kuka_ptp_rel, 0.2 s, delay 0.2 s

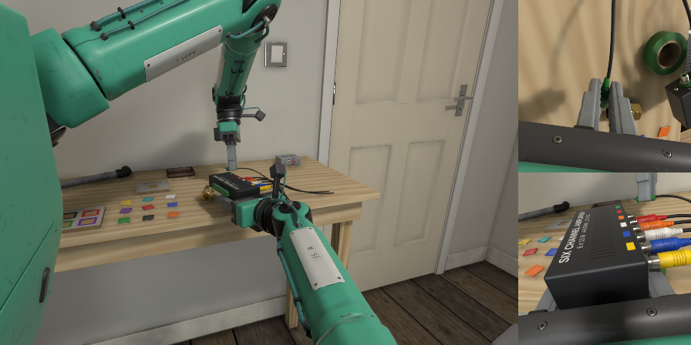R joints 55 -17 -81 65 -52 27 -77, 419 446 47, -26 96 -7, 97 26 -1, 60. L joints 118 13 119 89 57 77 74, 457 615 71, -3 -31 -95, -35 -89 30, 10. Torso joints 519. Camera 246 -203 324, 32 90 -31, 94 -33 0

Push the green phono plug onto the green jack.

R: GRIP(49.8)
L: PTP_REL {A1 0.55, A2 0.29, A3 1.24, A4 1.22, A5 4.09, A6 4.74, A7 11.37}
L: GRIP(0.0)
